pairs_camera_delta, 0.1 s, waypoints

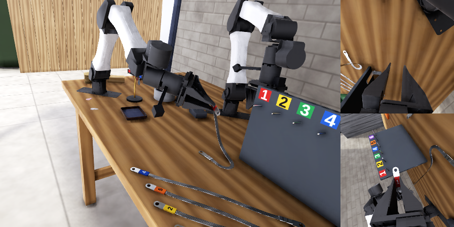R 103 -19 570, 93 36 -6, -28 80 53, 12. L 277 -27 750, -9 94 32, 91 -5 42, 32. Camera 367, 9 -91 -41

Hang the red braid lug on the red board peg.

R: position x=+9 y=+10 z=-7 rotation rx=-4.6 ry=-3.8 rz=-8.8 grip=-3 | L: position x=+0 y=+0 z=+0 rotation rx=+0.3 ry=+0.9 rz=+0.3 grip=-1
